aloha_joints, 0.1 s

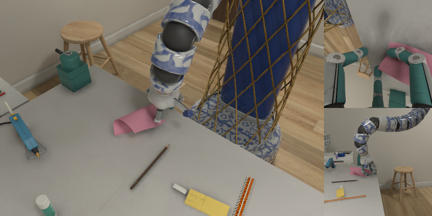R joints 14 12 -26 11 -52 -38 50, 652 -20 24, -27 -29 -92, 83 -56 -6, 44, tips 0 -31 146, 24 16 146, -26 15 146. Torso joints 664. Camera 1129 370 618, -56 -46 -69, -64 77 1
[0.238, 0.210, -0.457, 0.200, -0.903, -0.668, 0.876, 0.31, 0.000, -0.031, 0.146, 0.024, 0.016, 0.146, -0.026, 0.015, 0.146, 0.664]

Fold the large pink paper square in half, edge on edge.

[0.249, 0.255, -0.460, 0.127, -0.876, -0.661, 0.945, 0.34, 0.000, -0.031, 0.146, 0.030, 0.016, 0.148, -0.026, 0.015, 0.146, 0.664]
